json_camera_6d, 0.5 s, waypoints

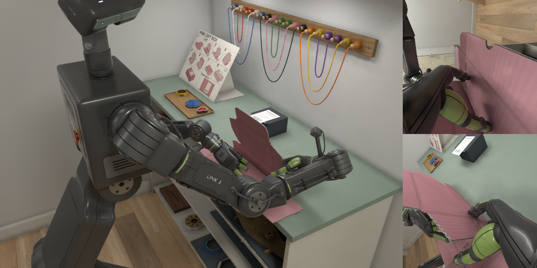R 239 119 1167, -88 34 33, 30 -14 94, 88, tips 15 -5 124, 24 97 126, 6 99 125, -10 40 66, -21 39 60. L 152 144 1270, 72 47 51, -24 -52 82, 96, tips 24 10 123, 21 -101 126, 6 -106 126, -10 -40 66, -21 -39 59. Base. Camera 1614, -2 -86 -51
{"right": {"position": [0.239, 0.119, 1.167], "rotation": [-0.363, -0.931, -0.019, 0.301, -0.137, 0.944], "gripper": 0.088, "thumb": [0.015, -0.005, 0.124], "index": [0.024, 0.097, 0.126], "middle": [0.006, 0.099, 0.125], "ring": [-0.010, 0.040, 0.066], "little": [-0.021, 0.039, 0.060]}, "left": {"position": [0.152, 0.144, 1.270], "rotation": [-0.648, 0.716, 0.258, -0.242, -0.515, 0.822], "gripper": 0.096, "thumb": [0.024, 0.010, 0.123], "index": [0.021, -0.101, 0.126], "middle": [0.006, -0.106, 0.126], "ring": [-0.010, -0.040, 0.066], "little": [-0.021, -0.039, 0.059]}, "base": [0.000, 0.000, 0.000]}

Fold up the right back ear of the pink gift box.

{"right": {"position": [0.226, 0.140, 1.170], "rotation": [-0.367, -0.930, -0.015, 0.296, -0.132, 0.946], "gripper": 0.086, "thumb": [0.015, -0.005, 0.124], "index": [0.023, 0.098, 0.125], "middle": [0.007, 0.098, 0.125], "ring": [-0.010, 0.040, 0.066], "little": [-0.021, 0.039, 0.060]}, "left": {"position": [0.140, 0.150, 1.270], "rotation": [-0.548, 0.805, 0.228, -0.453, -0.515, 0.728], "gripper": 0.096, "thumb": [0.016, 0.012, 0.123], "index": [0.025, -0.096, 0.127], "middle": [0.007, -0.106, 0.126], "ring": [-0.010, -0.040, 0.066], "little": [-0.021, -0.038, 0.058]}, "base": [0.000, 0.000, 0.000]}
